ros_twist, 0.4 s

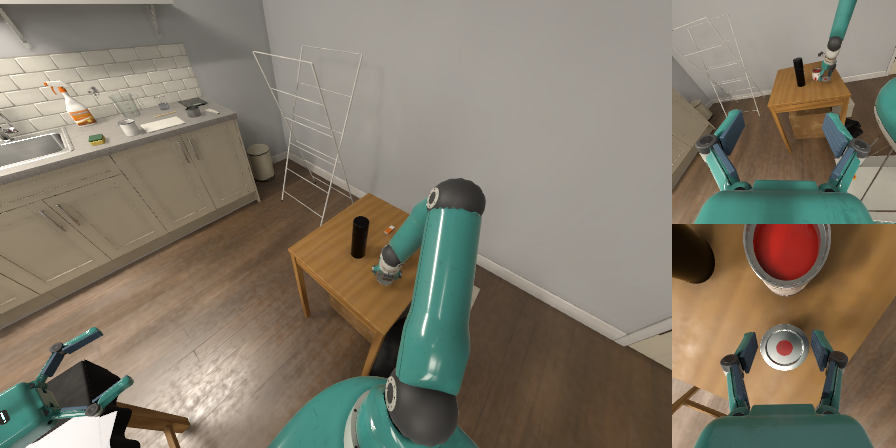R 317 -541 771, 16 -29 -94, -87 -49 0, 69. L 475 123 1089, 13 -98 -17, -96 -8 -28, 96. Camera 118 -59 1521, 50 -51 -70, -72 -70 0

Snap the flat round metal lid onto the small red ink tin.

right_twist: {linear: {x: 0.091, y: -0.054, z: 0.116}, angular: {x: 0.01, y: 0.01, z: -0.04}}
right_gripper: {position: 0.063}
left_twist: {linear: {x: 0.000, y: 0.000, z: 0.000}, angular: {x: 0.00, y: 0.00, z: 0.00}}
left_gripper: {position: 0.096}
